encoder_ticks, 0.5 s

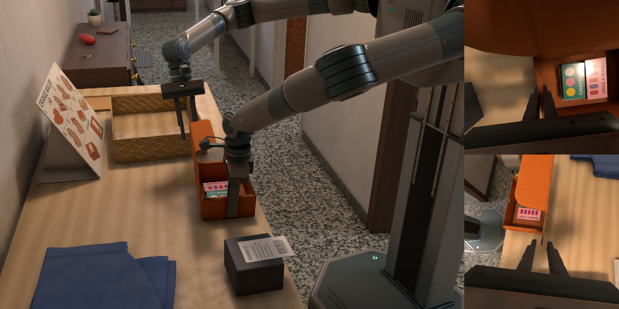R joints 73 45 -86 82 98 -68 -43, 667 -245 139, -1 37 -93, 97 -23 -10, 28. L joints 85 9 -124 79 87 -53 60, 640 29 25, 7 -2 -100, -22 -97 0, 9. Torso joints 798. Base. Camera 1075 1109 788, -33 -83 -45, -93 37 0
2881,2558,1073,2982,3163,1269,1558,28,3014,2155,641,2945,3035,1446,2735,9,798,0,0,2048

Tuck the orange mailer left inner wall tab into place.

2808,2706,1086,3224,3069,1460,1797,23,3006,2154,640,2936,3037,1450,2729,7,797,0,0,2048
